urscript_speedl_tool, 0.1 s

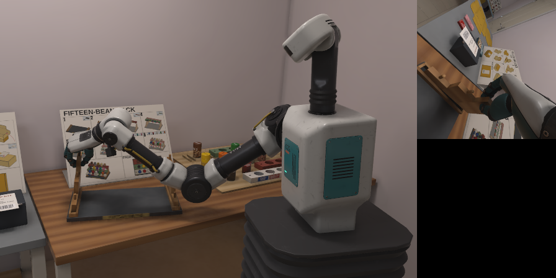R -412 466 1246, -26 84 48, -95 -13 -28, 9, tips 15 34 124, 23 58 126, 7 58 126, -10 43 56, -22 42 51. Base. Camera 612, 1 28 96, 100 -4 0

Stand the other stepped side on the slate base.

speedl(in_tool([0.008, 0.015, 0.013, 0.11, 0.01, -0.06]), a=5)
rq_move(255)
set_thumb([0.000, 0.000, 0.000])
set_index([0.000, 0.000, 0.000])
set_middle([0.000, 0.000, 0.000])
set_ring([0.000, 0.000, 0.000])
set_little([0.000, 0.000, 0.000])
set_base([0.000, 0.000, 0.00])
